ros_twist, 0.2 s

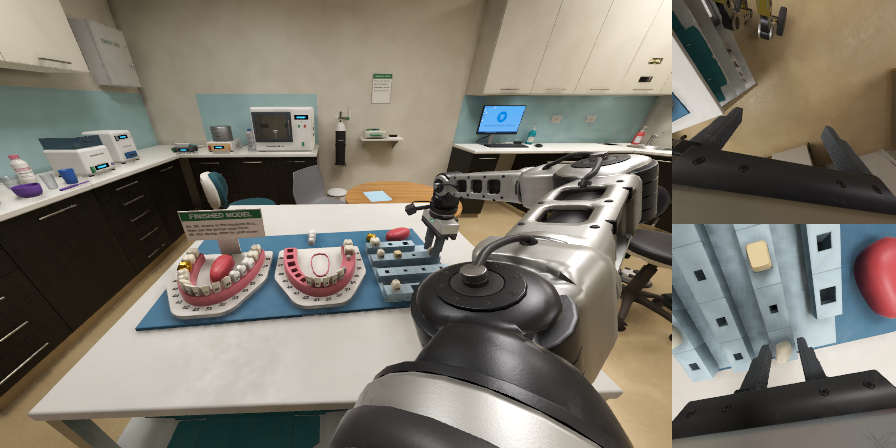R 140 -705 900, 3 -4 -100, 61 -79 5, 36. L 377 298 1240, 0 0 -100, 0 100 0, 110. Base. Head -58 28. Camera 88 -77 1287, 47 -75 -47, -85 -53 0

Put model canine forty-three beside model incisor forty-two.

right_twist: {linear: {x: 0.000, y: 0.000, z: 0.002}, angular: {x: 0.00, y: 0.00, z: 0.00}}
right_gripper: {position: 0.000}
left_twist: {linear: {x: 0.000, y: 0.000, z: 0.000}, angular: {x: 0.00, y: 0.00, z: 0.00}}
left_gripper: {position: 0.110}
cmd_vel: {linear: {x: 0.000, y: 0.000}, angular: {z: 0.00}}
head: {pan: 0.00, tilt: 0.00}
